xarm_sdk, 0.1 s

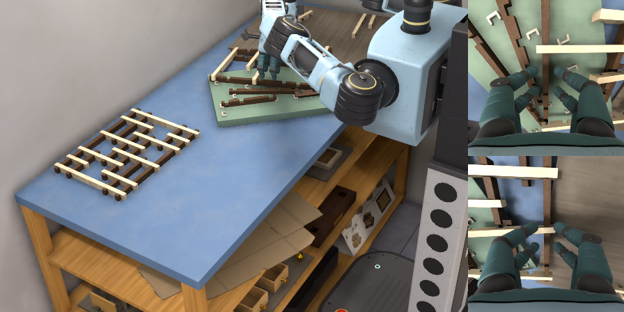R 611 -318 870, -3 11 -99, 34 -93 -12, 22, tips 19 -19 131, 19 19 131, -19 19 131, -19 -19 131. L 534 -103 878, 6 0 -100, 33 -95 2, 22, tips 19 19 131, 19 -19 131, -19 -19 131, -19 19 131. Base. Camera -481 1376 1911, 50 -63 -60, -81 -59 -6
right.set_servo_cartesian([610.8, -317.6, 869.5, -173.2, -0.5, 20.3])
right.set_gripper_position(166)
right.move_thumb(18.5, -19.0, 130.9)
right.move_index(18.6, 19.0, 131.3)
right.move_middle(-18.6, 19.1, 131.0)
right.move_ring(-18.6, -19.3, 131.1)
left.set_servo_cartesian([534.2, -103.3, 878.4, 179.0, -3.4, 19.0])
left.set_gripper_position(167)
left.move_thumb(18.6, 19.2, 131.0)
left.move_index(18.6, -18.9, 131.3)
left.move_middle(-18.6, -18.9, 131.3)
left.move_ring(-18.6, 18.9, 131.3)
base.move(0.0, 0.0, 0.0)

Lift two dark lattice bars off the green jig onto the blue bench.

right.set_servo_cartesian([609.6, -317.5, 853.5, -172.7, 0.0, 20.8])
right.set_gripper_position(164)
right.move_thumb(18.5, -19.6, 130.9)
right.move_index(18.6, 19.4, 131.3)
right.move_middle(-18.6, 19.5, 131.1)
right.move_ring(-18.6, -19.6, 131.2)
left.set_servo_cartesian([535.2, -103.4, 864.7, 178.8, -3.6, 19.5])
left.move_thumb(18.6, 18.8, 131.5)
left.move_index(18.6, -19.1, 131.5)
left.move_middle(-18.6, -19.1, 131.5)
left.move_ring(-18.6, 19.2, 131.5)
